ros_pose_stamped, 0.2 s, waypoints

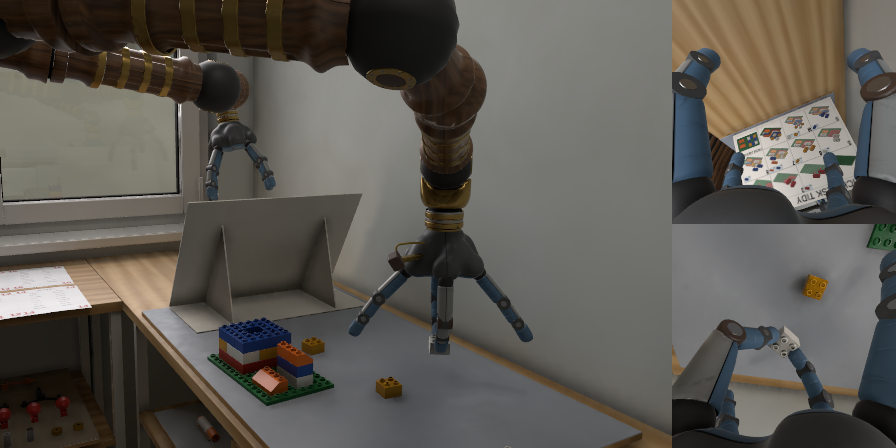R 702 -300 110, 1 0 -100, 58 82 0, 25, tips 0 -22 177, 136 0 165, 0 22 178, -136 0 166. L 724 554 253, 10 -23 -97, 92 38 0, 195, tips 0 110 179, 110 0 179, 0 -110 179, -110 0 179. Base. Camera 33 -1056 469, 52 84 -18, 85 -52 2
right_pose: {position: {x: 0.7020, y: -0.2999, z: 0.1098}, orientation: {x: 0.302, y: 0.953, z: 0.000, w: 0.007}}
right_gripper: {position: 0.0248}
right_thumb: {thumb_x: 0.0000, thumb_y: -0.0221, thumb_z: 0.1774}
right_index: {index_x: 0.1363, index_y: 0.0000, index_z: 0.1651}
right_middle: {middle_x: -0.0005, middle_y: 0.0223, middle_z: 0.1779}
right_ring: {ring_x: -0.1361, ring_y: -0.0002, ring_z: 0.1658}
left_pose: {position: {x: 0.7242, y: 0.5544, z: 0.2526}, orientation: {x: 0.551, y: 0.825, z: -0.068, w: 0.106}}
left_gripper: {position: 0.1954}
left_thumb: {thumb_x: 0.0000, thumb_y: 0.1097, thumb_z: 0.1788}
left_index: {index_x: 0.1098, index_y: 0.0000, index_z: 0.1788}
left_middle: {middle_x: 0.0000, middle_y: -0.1098, middle_z: 0.1788}
left_ring: {ring_x: -0.1098, ring_y: 0.0000, ring_z: 0.1788}
base: {forward: 0.0000, left: 0.0000, turn_left: 0.000}

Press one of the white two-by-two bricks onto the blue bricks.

right_pose: {position: {x: 0.6426, y: -0.2020, z: 0.1491}, orientation: {x: 0.440, y: 0.898, z: 0.001, w: 0.001}}
right_gripper: {position: 0.0102}
right_thumb: {thumb_x: 0.0000, thumb_y: 0.0008, thumb_z: 0.1625}
right_index: {index_x: 0.1233, index_y: 0.0000, index_z: 0.1735}
right_middle: {middle_x: -0.0004, middle_y: -0.0137, middle_z: 0.1529}
right_ring: {ring_x: -0.1268, ring_y: -0.0002, ring_z: 0.1721}
left_pose: {position: {x: 0.7249, y: 0.5546, z: 0.2534}, orientation: {x: 0.556, y: 0.822, z: -0.068, w: 0.107}}
base: {forward: -0.0004, left: -0.0002, turn_left: 0.000}
